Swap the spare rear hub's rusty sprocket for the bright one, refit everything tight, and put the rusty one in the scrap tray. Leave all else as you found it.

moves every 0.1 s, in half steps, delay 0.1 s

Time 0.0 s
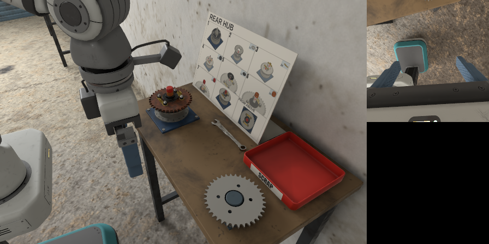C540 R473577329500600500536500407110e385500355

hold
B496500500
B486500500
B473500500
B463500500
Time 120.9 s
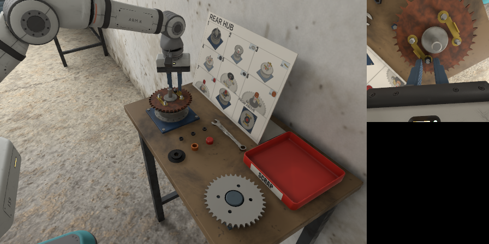C540 R487628450500600501400500502021e413544399

R500500500
hold
hold
hold
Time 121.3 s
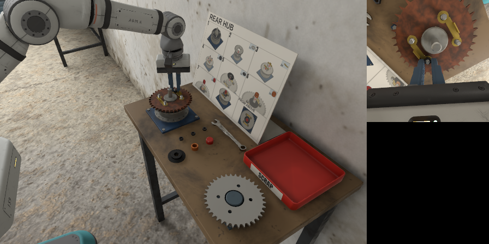C540 R487628450500600500400500502013e413544399

hold
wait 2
R499498498500454500500
R497498500500406500500
R496498498500384500500
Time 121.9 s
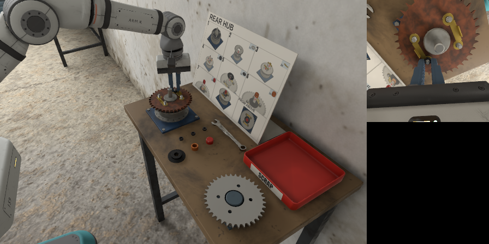C540 R487628450500600500404500471012e413544399

R496498498500384500500
R498498497500384500500
R498498497502384499500
R499498496502384499500
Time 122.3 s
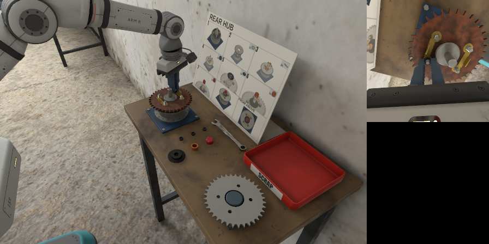C540 R486628449500600500448500414012e413543399

R499498496500384500500
R501498494500384500500
R502498496502398499510
R502498499502478499507
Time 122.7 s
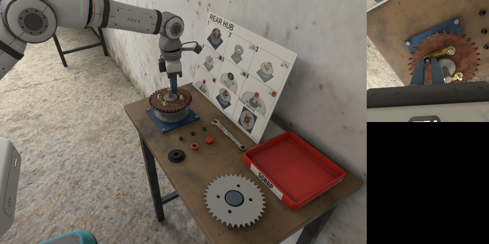C540 R486628448500600499535500406012e413543398

R500498503502566499500
R499500506502614499500
R499500506500624500500
R501500504500624500500
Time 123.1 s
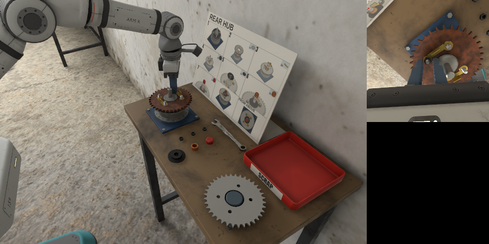C540 R486628449500600500483500401019e413542398

R502500503500624500500
R502500503500624500500
R504500502500624500500
R504500502500624500500
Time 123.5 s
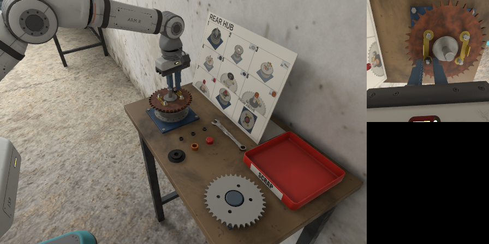C540 R487628450500600500413500451019e413543399

R504498499500608500490
R500498500500526500500
R497500500500434500500
R494500499500386500500
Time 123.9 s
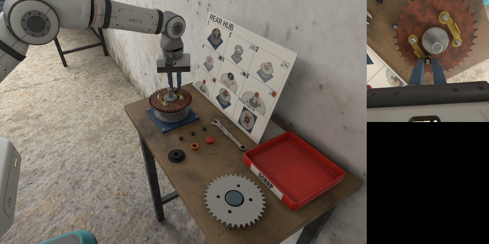C540 R487628450500600500402500482013e413544399

R496500498500376500500
R498500497500376500500
R498500497500376500500
R499500496500376500500
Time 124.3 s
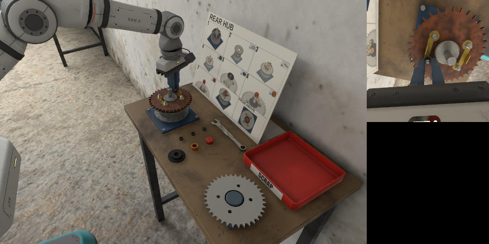C540 R486628449500600500442500418012e413543399

R499500496500376500500
R501500494500376500500
R502500496501392502510
R502500499500474500506
